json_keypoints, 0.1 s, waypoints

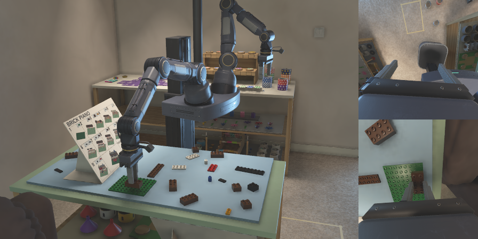R 132 -785 75, 0 1 -100, 24 -97 -1, 25. L 271 263 317, 0 0 -100, 0 -100 0, 110. Base. Camera 987 -1705 719, -53 79 -31, 83 55 -3
{"right": {"points": [132.1, -786.2, 194.7, 126.8, -763.6, 74.9, 137.5, -806.8, 74.5]}, "left": {"points": [271.3, 263.2, 437.3, 271.1, 198.2, 317.4, 271.1, 328.2, 317.3]}, "base": [0.0, 0.0, 0.000]}

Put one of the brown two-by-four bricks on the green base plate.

{"right": {"points": [131.2, -788.9, 184.8, 127.5, -772.1, 64.9, 135.6, -805.0, 64.8]}, "left": {"points": [272.1, 264.1, 436.3, 271.9, 199.0, 316.3, 272.0, 329.0, 316.2]}, "base": [0.1, 0.0, 0.000]}
